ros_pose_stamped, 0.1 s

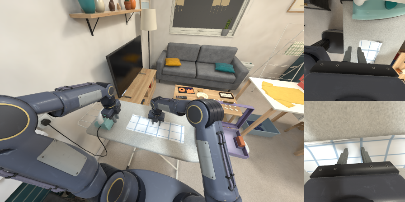R 485 107 893, 0 0 -100, 1 -100 0, 40. L 351 333 1046, 0 -1 -100, 100 0 0, 18. Base. Camera 51 23 1553, 70 19 -69, 26 -96 0
right_pose: {position: {x: 0.4848, y: 0.1068, z: 0.8925}, orientation: {x: -1.000, y: -0.004, z: 0.000, w: 0.000}}
right_gripper: {position: 0.0396}
left_pose: {position: {x: 0.3509, y: 0.3326, z: 1.0456}, orientation: {x: 0.708, y: 0.706, z: -0.001, w: 0.003}}
left_gripper: {position: 0.0176}
base: {forward: 0.0000, left: 0.0000, turn_left: 0.000}

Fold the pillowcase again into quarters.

right_pose: {position: {x: 0.4850, y: 0.1064, z: 0.8888}, orientation: {x: -1.000, y: -0.004, z: 0.001, w: 0.000}}
right_gripper: {position: 0.0297}
left_pose: {position: {x: 0.3513, y: 0.3327, z: 1.0456}, orientation: {x: 0.708, y: 0.706, z: -0.002, w: 0.003}}
base: {forward: 0.0000, left: 0.0002, turn_left: 0.001}
